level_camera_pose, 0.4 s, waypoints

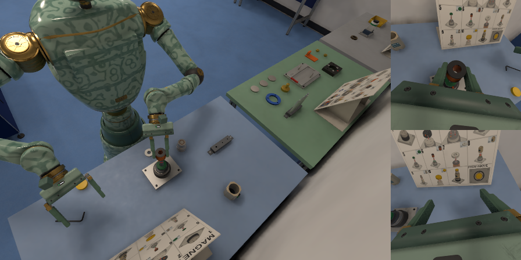R -279 696 154, 61 57 -55, -67 0 -74, 110. L -60 691 352, 15 60 -79, -98 1 -18, 39. Base. Camera 855, 9 82 56, 99 -10 0
R430674288561557445433500426110 L485673338515560421402501482039 B500500500

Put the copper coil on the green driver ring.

L485680338515559421402501482029
